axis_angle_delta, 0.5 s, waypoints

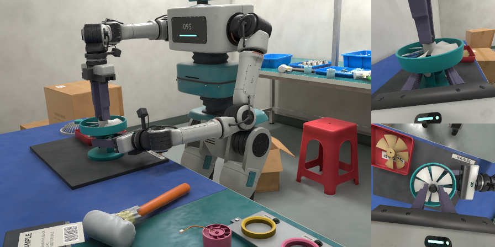R 540 25 151, 0 0 -100, -7 100 0, 33. L 542 16 63, 24 -96 -16, -97 -24 0, 59. Base. Camera 1099 1180 463, -59 -76 -27, -78 62 -5

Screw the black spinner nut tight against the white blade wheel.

right position: 0.0 0.0 -0.1; rotation: -0.07 0.01 1.00 0.2; gripper: 0.0
left position: 0.0 0.0 -0.2; rotation: 0.84 0.55 0.00 0.6; gripper: 4.9
